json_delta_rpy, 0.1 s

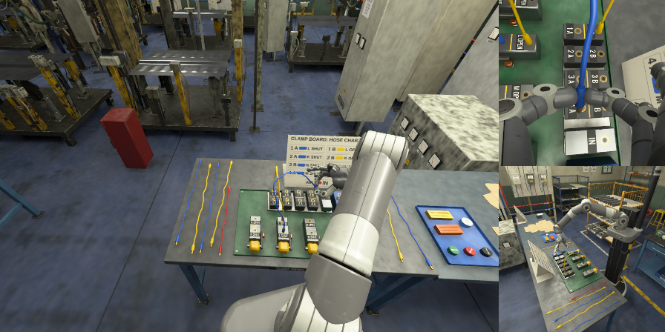R 594 -314 183, 28 62 -73, 93 -35 6, 5, tips 0 -17 157, 30 95 176, 0 12 159, -30 94 176. Base. Head -13 45. Camera 19 139 994, 69 -16 -71, -22 -97 0

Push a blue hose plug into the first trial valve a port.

{"arm": {"position": {"x": 10.0, "y": 17.3, "z": -10.1}, "rotation": {"roll": 3.4, "pitch": -1.5, "yaw": -1.5}, "grip": 0.00}}
